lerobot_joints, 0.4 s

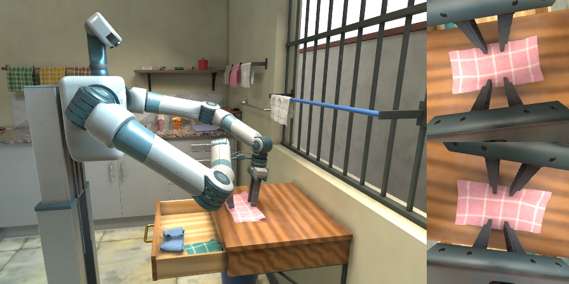R joints 55 17 -75 105 48 -99 79, 548 -14 840, 16 0 -99, 0 -100 0, 34. L joints 80 5 -105 64 95 -76 -121, 646 -15 840, -14 0 -99, 0 100 0, 34. Torso joints 772. Base. Camera 303 -1086 1372, 15 96 -23, 99 -16 -1
{"right_j1.pos": 54.5, "right_j2.pos": 17.4, "right_j3.pos": -75.0, "right_j4.pos": 105.2, "right_j5.pos": 48.1, "right_j6.pos": -99.0, "right_j7.pos": 78.5, "right_grip.pos": 26, "left_j1.pos": 80.1, "left_j2.pos": 5.4, "left_j3.pos": -104.6, "left_j4.pos": 64.4, "left_j5.pos": 94.7, "left_j6.pos": -75.6, "left_j7.pos": -121.3, "left_grip.pos": 26, "t1.pos": 772.2, "forward.pos": 0.0, "left.pos": 0.0, "turn_left.pos": 0.0}

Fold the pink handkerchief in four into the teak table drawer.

{"right_j1.pos": 54.4, "right_j2.pos": 17.4, "right_j3.pos": -75.0, "right_j4.pos": 104.9, "right_j5.pos": 47.9, "right_j6.pos": -98.7, "right_j7.pos": 78.3, "right_grip.pos": 26, "left_j1.pos": 79.8, "left_j2.pos": 5.4, "left_j3.pos": -104.7, "left_j4.pos": 64.1, "left_j5.pos": 94.5, "left_j6.pos": -75.3, "left_j7.pos": -121.5, "left_grip.pos": 26, "t1.pos": 772.2, "forward.pos": 0.0, "left.pos": 0.0, "turn_left.pos": 0.0}
